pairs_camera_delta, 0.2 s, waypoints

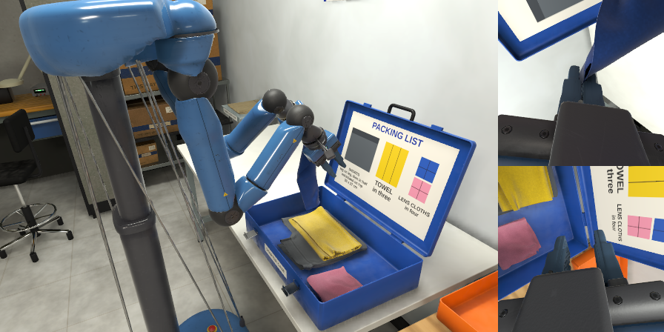R 268 7 1054, 58 61 54, 72 -70 2, 32. L 205 -142 1215, 57 24 78, -73 59 35, 6. Base. Camera 850, -7 -90 -43

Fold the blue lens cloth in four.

R: position x=-1 y=+0 z=+0 | L: position x=+0 y=+0 z=+1 rotation rx=+0.0 ry=+0.0 rz=+0.0 grip=-2 | base forward=+3 left=+58 turn_left=-0.1
